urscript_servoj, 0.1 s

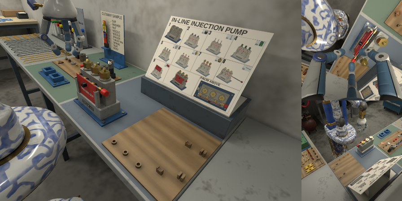R joints -27 -12 -7 124 0 69 21, 315 93 1070, -3 1 -100, 100 -2 -3, 40, tips 0 -28 146, 24 14 147, -24 14 147. Torso joints 513. Base. Camera 110 -453 1237, 63 56 -54, 69 -72 7
servoj([-0.4712, -0.2163, -0.1217, 2.1705, -0.0036, 1.2098, 0.3705])
rq_move(184)
set_thumb([0.000, -0.028, 0.146])
set_index([0.024, 0.014, 0.147])
set_middle([-0.024, 0.014, 0.147])
set_torso([0.513])
set_base([0.000, 0.000, 0.0000])

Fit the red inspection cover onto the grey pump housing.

halt
